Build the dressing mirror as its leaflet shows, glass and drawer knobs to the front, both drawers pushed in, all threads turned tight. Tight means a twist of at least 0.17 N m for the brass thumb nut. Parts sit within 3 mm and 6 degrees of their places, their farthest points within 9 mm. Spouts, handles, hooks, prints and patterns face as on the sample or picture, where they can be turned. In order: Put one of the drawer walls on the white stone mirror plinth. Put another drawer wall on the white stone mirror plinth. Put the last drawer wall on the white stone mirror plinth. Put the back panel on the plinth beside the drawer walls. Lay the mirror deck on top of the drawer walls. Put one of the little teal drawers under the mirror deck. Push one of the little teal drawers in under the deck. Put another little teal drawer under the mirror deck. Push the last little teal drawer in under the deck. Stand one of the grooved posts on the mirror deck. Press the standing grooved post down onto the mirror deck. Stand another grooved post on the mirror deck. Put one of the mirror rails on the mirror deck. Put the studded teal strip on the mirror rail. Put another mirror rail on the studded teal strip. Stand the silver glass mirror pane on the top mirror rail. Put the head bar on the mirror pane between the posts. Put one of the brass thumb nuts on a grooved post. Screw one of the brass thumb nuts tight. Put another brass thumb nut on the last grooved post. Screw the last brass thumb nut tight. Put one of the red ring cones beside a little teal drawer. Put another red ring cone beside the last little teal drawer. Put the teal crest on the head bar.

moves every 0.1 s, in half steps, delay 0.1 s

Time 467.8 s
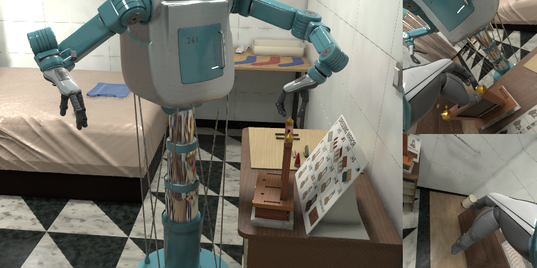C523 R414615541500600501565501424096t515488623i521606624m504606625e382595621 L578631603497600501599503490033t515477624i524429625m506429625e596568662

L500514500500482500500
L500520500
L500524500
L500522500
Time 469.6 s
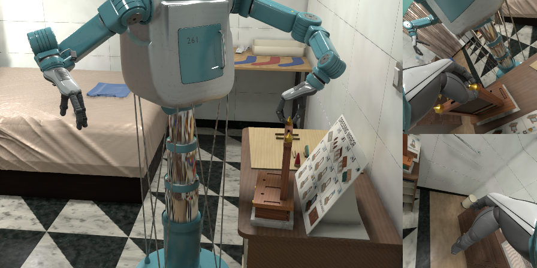C523 R413615541500600501565501424096t515488623i521606624m504606625e382595621 L577637604497600501600503494016t515467624i524435625m505437624e597571665

L500500500500524500500t502482493i498512496m500508497
L500500500500524500500t501480492
L500500500500524500500t500476491i498514496m500509497
L500498500500526500500t500474489i498515495m500510496
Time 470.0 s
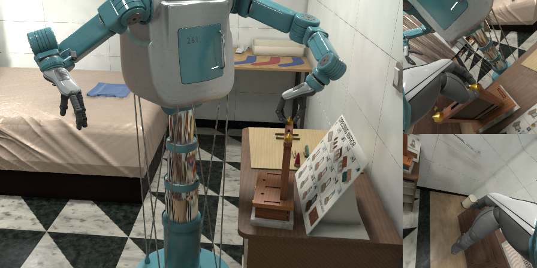C523 R413615541500600501565501424096t515488623i521606624m504606625e382595621 L577637603497600501598504479016t517468624i523435625m505437624e595571661

L500498502500524500500t500473489i498516495
L500500502500518500500t498473488
L500500502500512500500t497473489
L500500500500510500500
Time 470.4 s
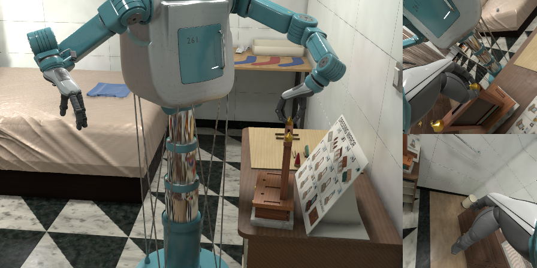C523 R413615541500600501565501424096t515488623i521606624m504606625e382595621 L577637603496600502593504464016t519467624i523434625m505438624e592571657

L500500500500510500500
L500500500500500500500
Lt495474489i498518494
hold
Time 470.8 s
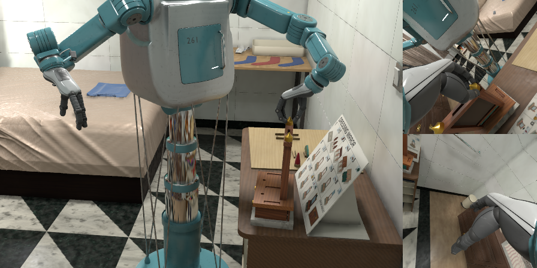C523 R413615541500600501565501424096t515488623i521606624m504606625e382595621 L577637603496600502593504463016t519467624i523434625m505438624e591571656

hold
hold
L500500500500504500500t494474489i498517494
L500500500500514500500
L498500500500524500500
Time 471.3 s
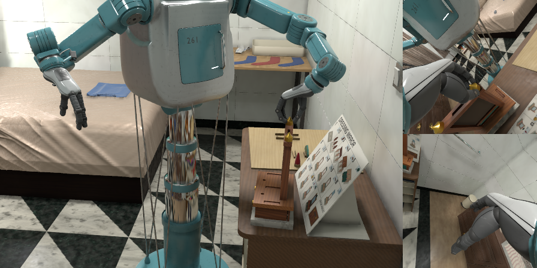C523 R413615541500600501565501424096t515488623i521606624m504606625e382595621 L577637603496600502592504462016t518467624i523434625m505438624e590571655

L498500500500520500500
hold
Lt493474489
hold
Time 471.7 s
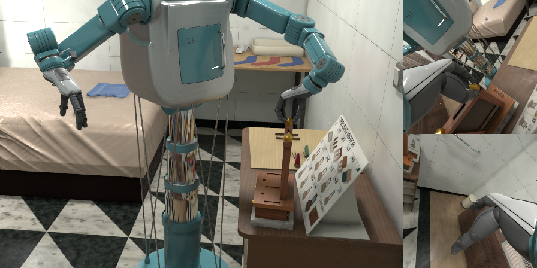C523 R413615541500600501565501424096t515488623i521606624m504606625e382595621 L577637603496600502588504452015t518467624i523435625m505438624e589571653

hold
Lt492474489
hold
hold
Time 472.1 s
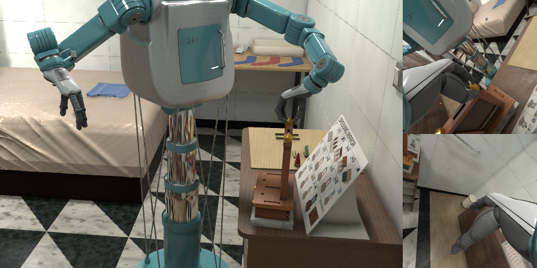C523 R413615541500600501565501424096t515488623i521606624m504606625e382595621 L577637603497600502588504453016t517467624i524435625m505438624e589571653

Lt496486495i499508498m501505498
Lt507501501i499500500m500499500
Lt510504502i500498500m499497501
L502500502t509504501i500498500m499496501
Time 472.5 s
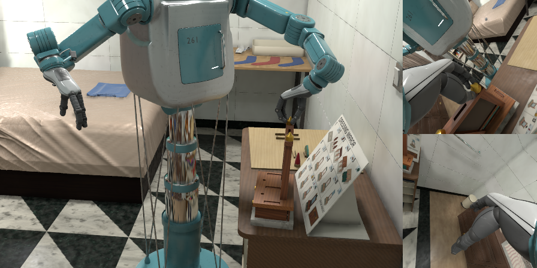C523 R413615541500600501565501424096t515488623i521606624m504606625e382595621 L577637603496600502588504452014t510466623i523434625m506439624e589571653

Lt505504500i500497500m500496500
Lt504503500i500497500m500496500
Lt503503500i500497500
Li500499500
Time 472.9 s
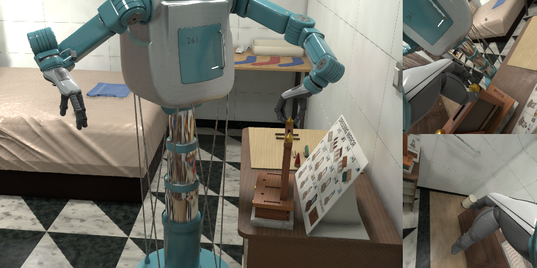C523 R413615541500600501565501424096t515488623i521606624m504606625e382595621 L577637603497600502588504452025t517471624i524430625m505434624e589571653

Lt500503500i500501500
Lt499503501m501499501
Lt498503501m501498501
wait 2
L498492502t499496500i500502500m501502500
L498484502t499494500i500504500m501505500
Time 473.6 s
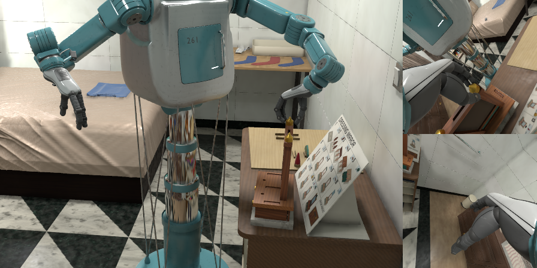C523 R413615541500600501565501424096t515488623i521606624m504606625e382595621 L577637604497600502588504452028t515475625i524432625m506432625e589571653

L498480502t500494500i500505500
L498482502t500495500i500505500m500505500
Lt500498499i501500500m499500500
Lt500493498i500503499m499503499
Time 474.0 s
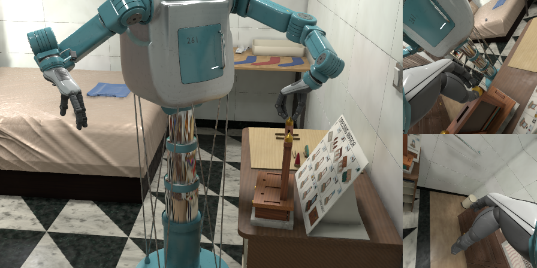C523 R413615541500600501565501424096t515488623i521606624m504606625e382595621 L577634604497600502588504452016t515468625i524437625m507438625e591570654

L500500500500500498500t500499500i500502500m500502500
Lt500496499m500502499
Lt501491497i499505499m500505498
Lt500502500i500501500m500500501
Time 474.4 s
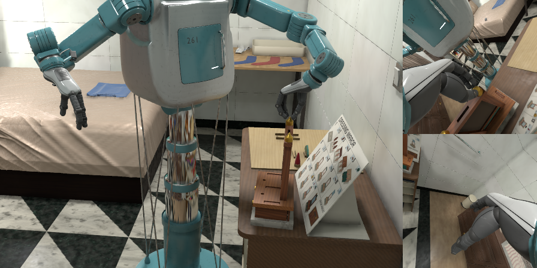C523 R413615541500600501565501424096t515488623i521606624m504606625e382595621 L577633604497600502588503452010t515464623i524439625m506440624e591569655

hold
L500506500t499506502
L500512502m500499500
L500516502i500499500
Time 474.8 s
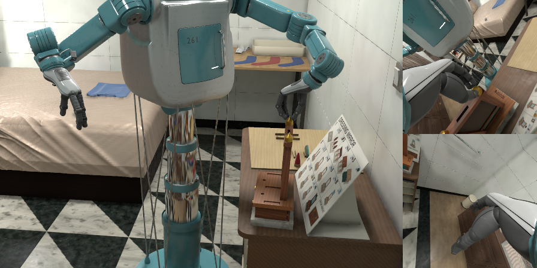C523 R413615541500600501565501424096t515488623i521606624m504606625e382595621 L577635604497600502588503452012t515467624i524440625m506439626e591570655

L500516500
L500518500
L500522502
L502526502t500501501
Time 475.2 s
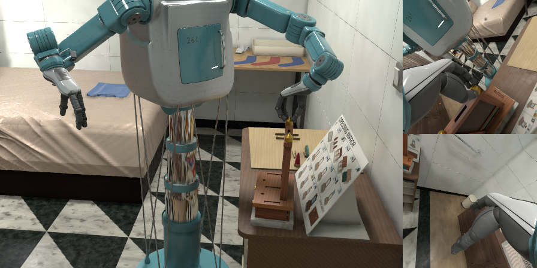C523 R413615541500600501565500424096t515488623i521606624m504606625e382595621 L577636604497600501588503452013t515466624i524439625m506438625e590571654

L502528502502500500500
L500528502t501497499i500502499m500502499
Lt501496499m500503499
hold
hold
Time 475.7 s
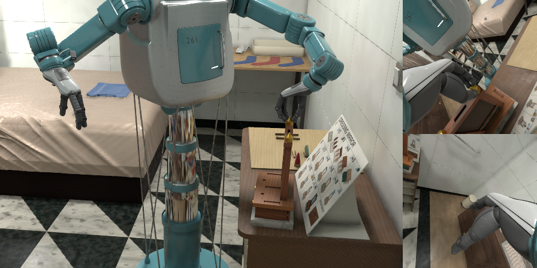C523 R413615542500600501565500424096t515488623i521606624m504606625e382595621 L577636604498600501588503452012t515465623i524439625m506437624e590571654

hold
L498518502
L498508502
L500496502
L500484502m500504499
L500472500e507482503
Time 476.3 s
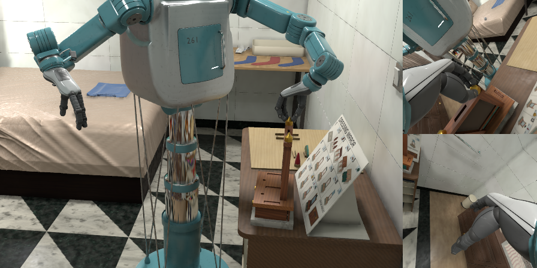C523 R413615541500600501565501424096t515488623i521606624m504606625e382595621 L577636604498600502588503452012t515465623i524440624m506437625e590571655

L498468498t500497499i499501500e507480503
L498472498t499505501i500499501m500499501e507482503
L500480500500500502500
L500488500
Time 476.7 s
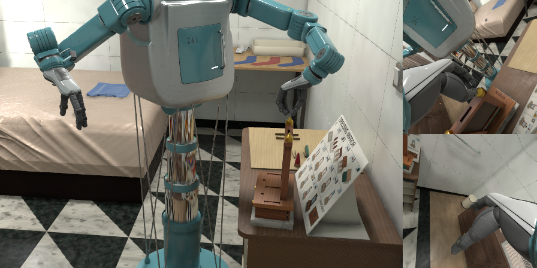C523 R413615541500600501565501424096t515488623i521606624m504606625e382595621 L577629604498600502588503452009t515464623i523440625m506440625e592567655

L500496500
hold
L500500500t500502500i500498500m500498500
L506496507500496500500t500507500i500493500m500492500
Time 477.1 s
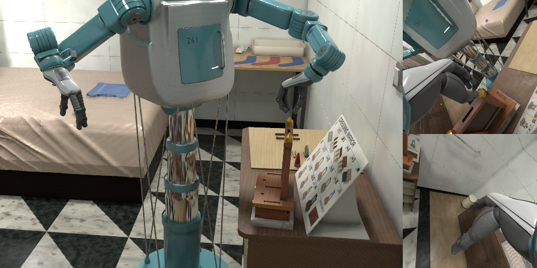C523 R413615541500600501565501424096t515488623i521606624m504606625e382595621 L577628604497600502588504452013t515467624i524440625m506439625e592567655

L514490515500488500500t500512500i500487500m500487500
L526500533500478500500t500516500i500484500m500484500
L532516552500468500500t500514500i500487500m500487500
L534534564500464500500i500492500
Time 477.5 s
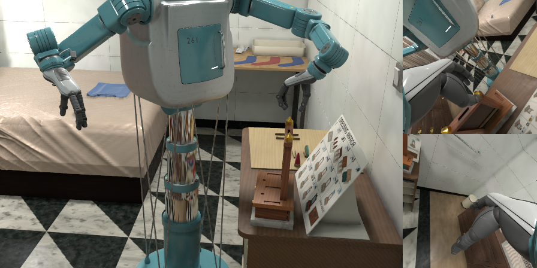C523 R413615541500600501565501424096t515488623i521606624m504606625e382595621 L581629611497600502594503466046t515483624i524423625m506422625e599567666

L530544565500462500500
L528552562500462500500e527514586
L526554562500462498500
L523556560502462498500
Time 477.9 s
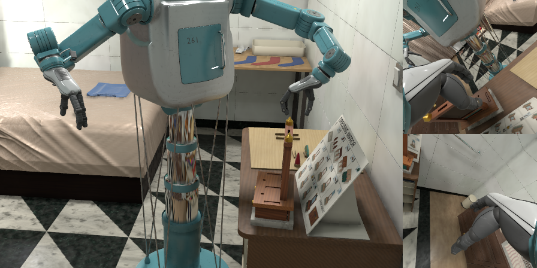C523 R413615541500600501565500424096t515488623i521606624m504606625e382595621 L587637622497600501599503490053t515487624i524419625m506419625e604570680

L521558561502460500500
L521560561500460500500
L521560559500462498500
L521560559500462498500
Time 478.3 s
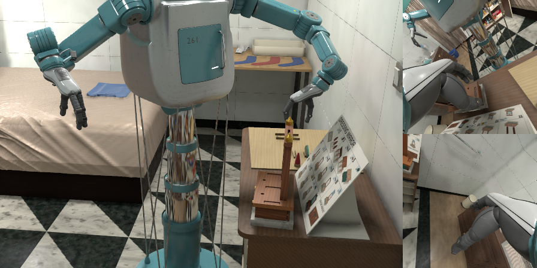C523 R413615541500600501565500424096t515488623i521606624m504606625e382595621 L591650635498600501598502519053t515487624i524419625m506419625e605574697

L521560557500462500500
L521560557500462500500
L521562557500462498500
L519562557500462498500e490506547
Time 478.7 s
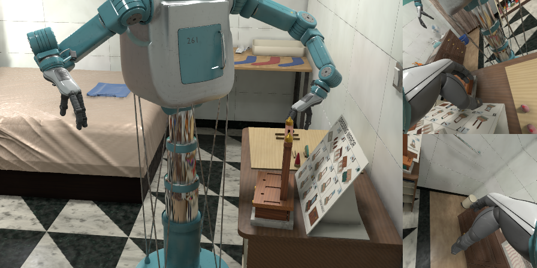C523 R413615541500600501565500424096t515488623i521606624m504606625e382595621 L596663648498600500589501546053t515487624i524419625m506419625e604577711

L518562555500462498500e488510539
L520564553500462498500e485514536
L520564553500462498500e482518532
L517562550500462498500e481522527
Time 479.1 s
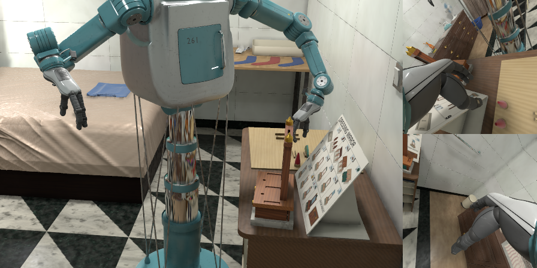C523 R413615541500600501565500424096t515488623i521606624m504606625e382595621 L600676659499600500573500569053t515487624i524419625m506419625e601579720

L515560542500466498500e481526518
L510550527500476500500
L502536510500490500500
L500520500
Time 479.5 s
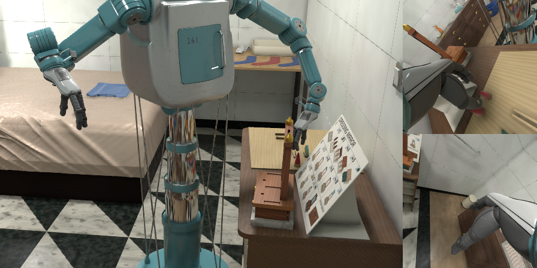C523 R413615541500600501565500424096t515488623i521606624m504606625e382595621 L602688667500600500557500583053t515487624i524419625m506419625e597584723

L500510498
hold
hold
hold
L502516500t500495500i500504500m500504500
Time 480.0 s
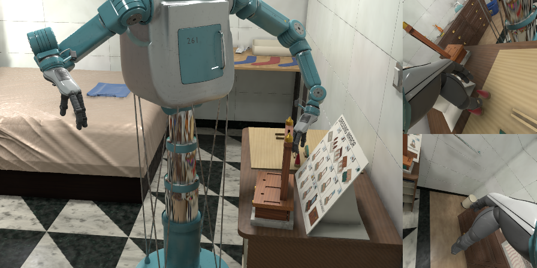C523 R413615541500600501565501424096t515488623i521606624m504606625e382595621 L602690667500600500557500582053t515487624i524419625m506419625e596586722

L502534500t500489500i500510500m500509500
L502548500t500487500i500512500m500512500
L502548500t500489500i500512500m500512500
L500544500t500491500i500512500m500512500
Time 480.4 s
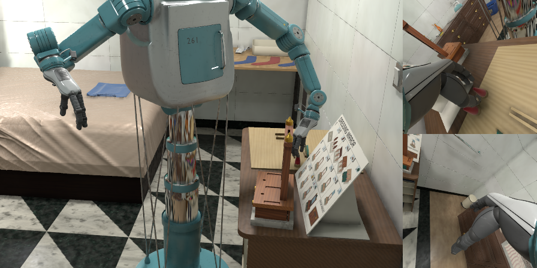C523 R413615541500600501565501424096t515488623i521606624m504606625e382595621 L603696667500600500557500582036t515478624i524428625m506427625e594592719

L500536500t500491500i500511500m500511500
L500526500t500491500i500506500m500505500
L500514500t500497500i500502500m500504500
L500508502t501495498i499505498m500503498
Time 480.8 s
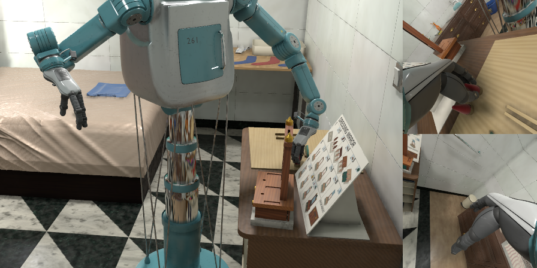C523 R413615541500600501565501424096t515488623i521606624m504606625e382595621 L603704667500600500557500582015t515469625i524439626m506440626e590599714

L500506502t502486495i498509497m499507497
L500506502t503479492i498512495m499509495
Li498511496
Lt502479493i497513496m500509496
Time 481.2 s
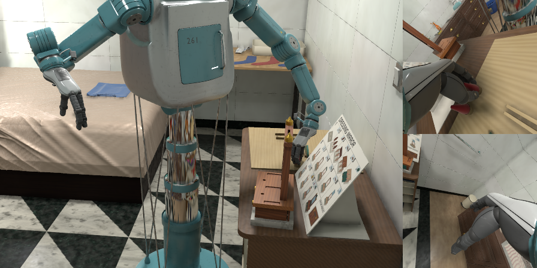C523 R413615541500600501565501424096t515488623i521606624m504606625e382595621 L603705667500600500557500582013t515469624i525440625m506441625e590599713

hold
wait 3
L500490502
L500472502
L502448502500504500500
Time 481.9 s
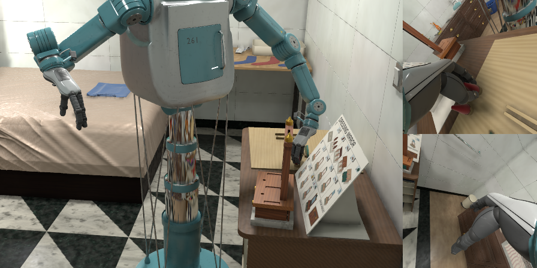C523 R414615541500600501565501424096t515488623i521606624m504606625e382595621 L603702667500600500557500582013t514469624i524440626m506441625e591597715

L501428506500510498500
L494410510502512498500
L481402514504512499500
L457408511502510500500
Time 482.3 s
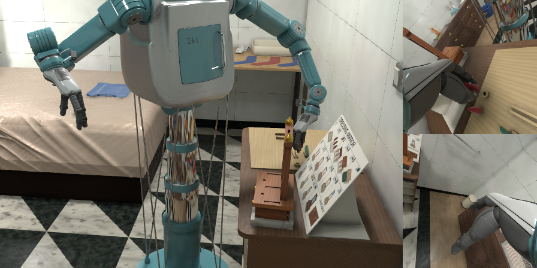C523 R414615541500600501565501424096t515488623i521606624m504606625e382595621 L602687668502600501562498578013t514469624i524440626m506441625e596587723

L434422500500508500500
L416442481500502502500
L408462463500496502500
L410480446498488502500
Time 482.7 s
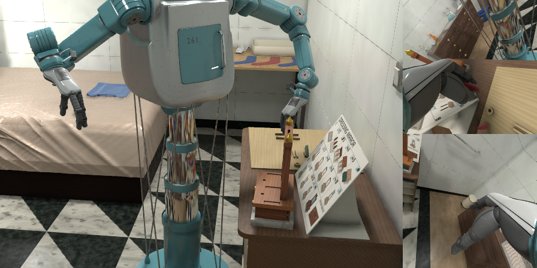C523 R413615541500600501565501424096t515488623i521606624m504606625e382595621 L585671666502600502564497577013t514469624i524440626m506441625e598573732

L418490432497480505500
L431498429497470505500
L446502432498464502500
L458504438498462502500
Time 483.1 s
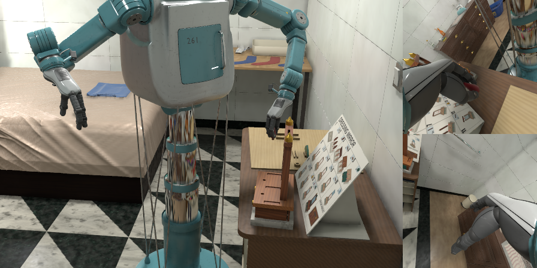C523 R413615541500600501565501424096t515488623i521606624m504606625e382595621 L571670651500600500549500587013t514469624i524440626m506441625e599579726

L469504443498462500500
L478504447498460500500
L483504450498460500500
L486504454500460498500
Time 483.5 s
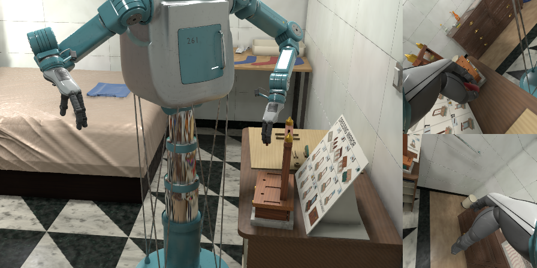C523 R413615541500600501565501424096t515488623i521606624m504606625e382595621 L565671641499600500526501597013t514469624i524440626m506441625e594588725

L488504455500460498500
L491506457500462500500
L493506459500462500500
L493504459500462500500t504479493i497514495m500509497
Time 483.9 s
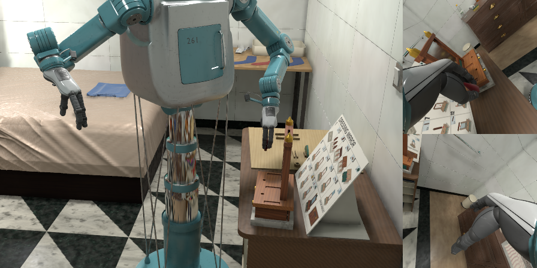C523 R413615541500600501565501424096t515488623i521606624m504606625e382595621 L563672631500600500497500600013t514469624i524440626m506441625e586600722

L493504460500464500500
L494504464500468498500
L495504466500474498500
L492502455500484500500
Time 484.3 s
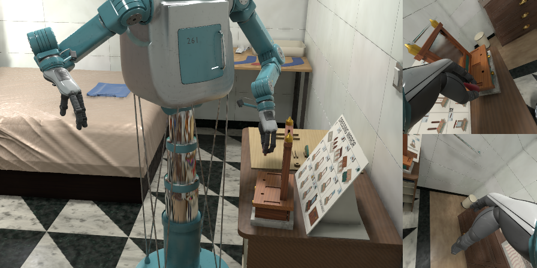C523 R413615541500600501565501424096t515488623i521606624m504606625e382595621 L562673623500600500472500596013t515469624i524440626m507441626e576610717

L486502437
L484502416
L478502400
L477502394
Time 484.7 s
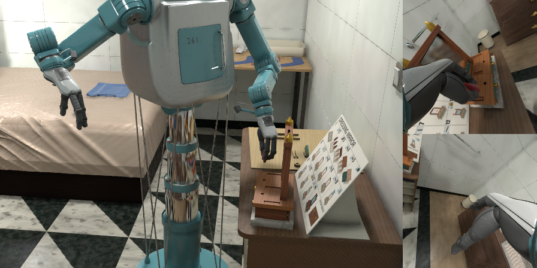C523 R414615541500600501565501424096t515488623i521606624m504606625e382595621 L559674606500600500468500595013t515469624i524440626m507441626e569617699

L477502394
L478504400e476490401
L483508410e480484408
L489522429e476486427
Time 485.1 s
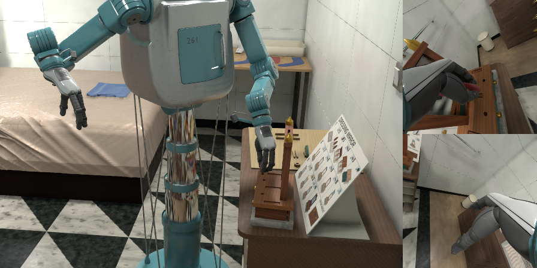C523 R413615541500600501565501424096t515488623i521606624m504606625e382595621 L554675584500600500468500595013t515469624i524440626m507441626e564615678

L493536450
L498536472
L501528485
L503516493
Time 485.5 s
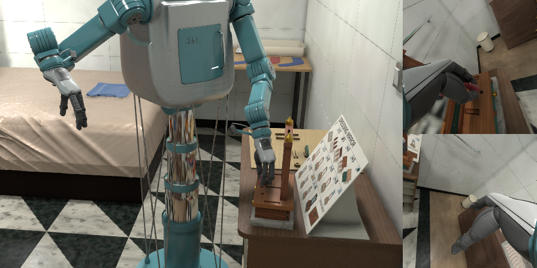C523 R413615541500600501565501424096t515488623i521606624m504606625e382595621 L553681577500600500468500595013t515469624i524440626m507441626e560614670

hold
hold
hold
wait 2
L502506502
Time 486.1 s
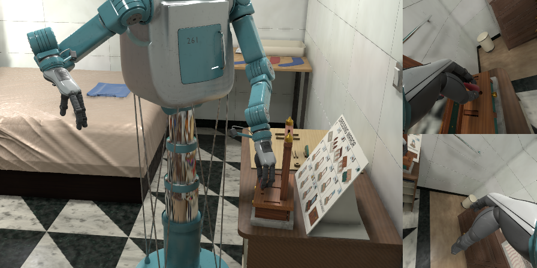C523 R413615541500600501565501424096t515488623i521606624m504606625e382595621 L554683576500600500468500595013t515469624i524440626m507441626e559614669

L505514503498500500500
L502516502
L500514500
L500512500
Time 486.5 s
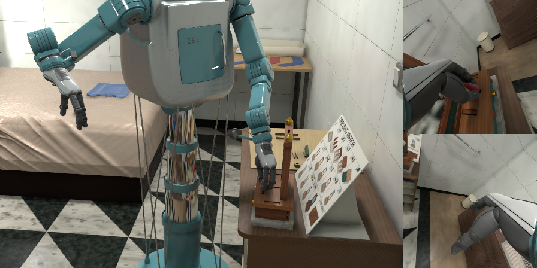C523 R413615541500600501565501424096t515488623i521606624m504606625e382595621 L554685577500600499468501595013t515469624i524440626m507441626e558614669

L500510502
L500508502
L500508502
L501510504502498500500
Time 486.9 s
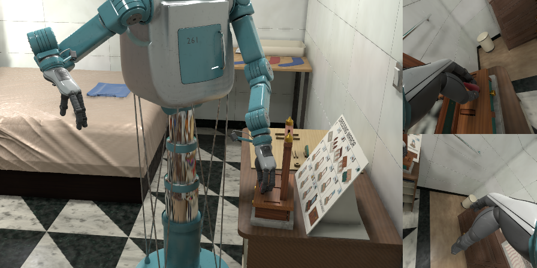C523 R413615541500600501565501424096t515488623i521606624m504606625e382595621 L554687577500600499468501595013t515469624i524440626m507441626e557614668

L501512504
L501512504
L501512504
L501512504t502480493
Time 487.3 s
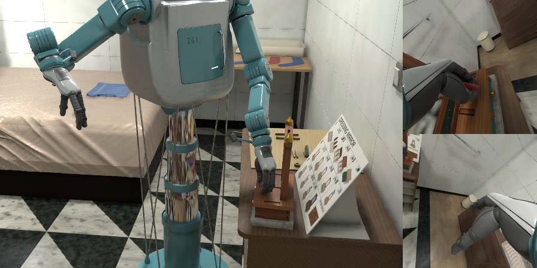C523 R413615541500600501565500424096t515488623i521606624m504606625e382595621 L554687577500600499467501594013t515469624i524440626m507441625e557614668

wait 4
L500506502t501489497i499507497m500504498
L500502500500500500500t500501500i500501500m500501500
Li500499500m500499500
L498500500t500501500i499498500m500498500
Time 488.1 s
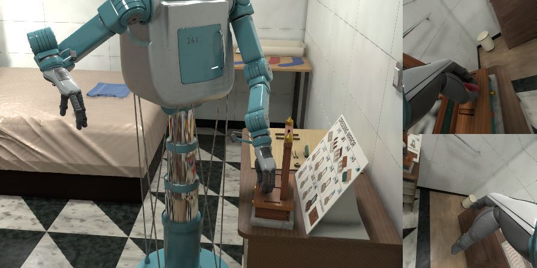C523 R413615541500600501565501424096t515488623i521606624m504606625e382595621 L554688577500600499467501594016t515471624i525440626m507441626e557614668

L498492500t500501500i499498500m500497500
L498486500t500502500i500497500m500497500
L498484500t500503500i500497500m500497500
L498486502502500498500t500501500i500496500m500496500
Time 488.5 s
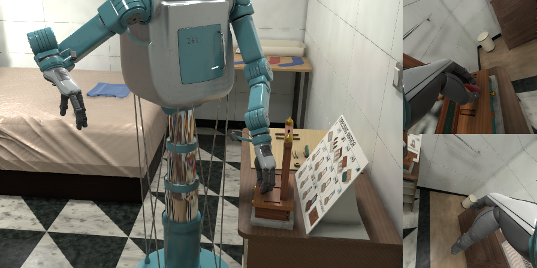C523 R413615541500600501565501424096t515488623i521606624m504606625e382595621 L554686577500600499467501594021t515473624i524436626m507437626e557614669

Lt500499500i500498500
L500498500i500500499
hold
hold
Lt500497500i500503500m500504499
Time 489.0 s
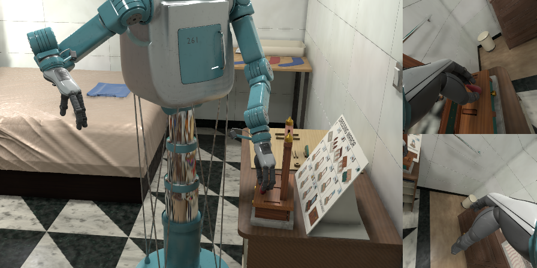C523 R413615541500600501565501424096t515488623i521606624m504606625e382595621 L554684577501600500467501594023t515472624i524435625m507434626e557614669

L500502500t500495500i500504500m500506499
Li500504500
L500502500t500496500i500505500m500505500
L500504500t500496500i500504500m500504500
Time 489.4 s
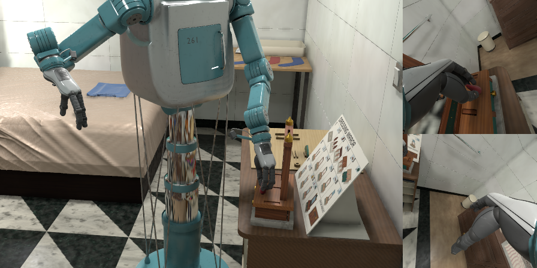C523 R413615541500600501565501424096t515488623i521606624m504606625e382595621 L554685577501600500467501594014t515468624i524439625m507439625e557614669

L500504500t500501500i500505500m500499500
L500508502t501492498i499502499m499502499
L500514502t502484494i499505497m499506497
L501520504t503477491i498508496m499510495
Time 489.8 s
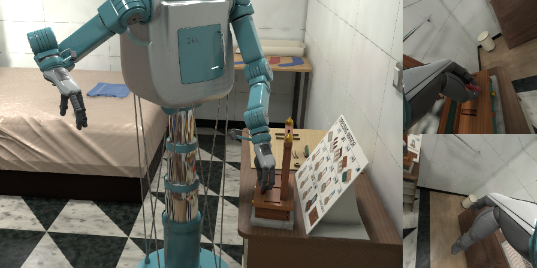C523 R413615541500600501565501424096t515488623i521606624m504606625e382595621 L554685577501600499467501594011t515467624i524441625m506440625e557614669

L501524506502500502500t503479492
L501526506t502481493i498510497m500511495
L501524506
L502524508t502480493i498509497m500510496
